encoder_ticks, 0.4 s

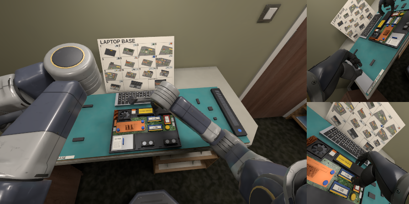R joints 17 45 -59 106 13 -102 49, 487 -50 940, 0 0 -100, 100 0 0, 47, tips 15 15 124, 24 78 125, 7 78 125, -10 41 66, -21 39 60. L joints -9 102 83 118 -76 -116 -128, 348 357 1042, 0 0 -100, -91 42 0, 7, tips 15 -36 124, 23 -58 125, 6 -58 125, -10 -40 66, -21 -39 59. Torso joints 571. Base. Camera 111 -7 1429, 65 -6 -76, -9 -100 0
2246,2559,1377,3258,2200,893,2604,47,15,15,124,24,78,125,7,78,125,-10,41,66,-21,39,60,1941,3209,2989,3392,1188,733,596,7,15,-36,124,23,-58,125,6,-58,125,-10,-40,66,-21,-39,59,571,0,0,2048

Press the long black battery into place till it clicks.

2274,2502,1340,3243,2156,951,2596,47,15,16,124,24,78,125,7,78,125,-10,41,65,-22,39,59,1941,3208,2990,3391,1189,734,595,7,15,-36,124,23,-58,125,6,-58,125,-10,-40,65,-21,-39,59,571,0,0,2048
